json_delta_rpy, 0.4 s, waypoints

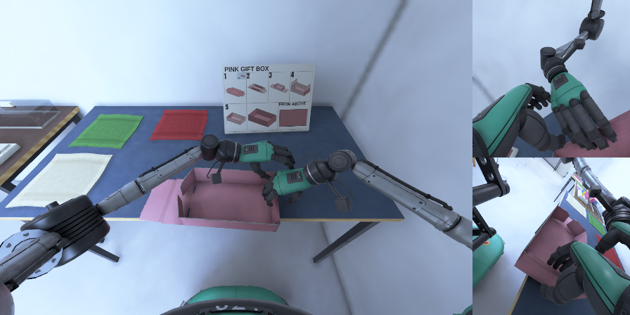R 377 -134 72, 1 5 -100, 5 100 5, 38, tips 15 21 124, 21 74 125, 4 74 125, -13 74 121, -28 76 109. L 443 -130 142, -4 -66 -75, 4 75 -67, 66, tips 15 -6 124, 21 -88 125, 4 -87 125, -13 -87 122, -27 -90 109. Base. Head 0 44. Camera 112 -1 575, 67 0 -74, 0 -100 0

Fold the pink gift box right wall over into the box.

{"right": {"position": {"x": 0.2, "y": 0.2, "z": 8.8}, "rotation": {"roll": 0.0, "pitch": 0.1, "yaw": 0.0}, "grip": 0.68, "thumb": {"thumb_x": 0.0, "thumb_y": -14.0, "thumb_z": 0.0}, "index": {"index_x": 0.0, "index_y": 14.0, "index_z": 0.0}, "middle": {"middle_x": 0.0, "middle_y": 14.0, "middle_z": 0.0}, "ring": {"ring_x": 0.0, "ring_y": 14.0, "ring_z": 0.0}, "little": {"little_x": 1.0, "little_y": 11.0, "little_z": 0.0}}, "left": {"position": {"x": 27.1, "y": 61.6, "z": -0.5}, "rotation": {"roll": 0.0, "pitch": -0.3, "yaw": 6.6}, "thumb": {"thumb_x": 0.1, "thumb_y": 0.2, "thumb_z": 0.0}, "index": {"index_x": 0.0, "index_y": 0.3, "index_z": 0.0}, "middle": {"middle_x": -0.5, "middle_y": 0.0, "middle_z": -0.2}, "ring": {"ring_x": 0.0, "ring_y": -0.2, "ring_z": 0.0}, "little": {"little_x": 0.0, "little_y": -0.3, "little_z": -0.1}}, "base": {"forward": 0.0, "left": 0.1, "turn_left": 0.0}, "head": {"pan": 0.2, "tilt": -0.1}}
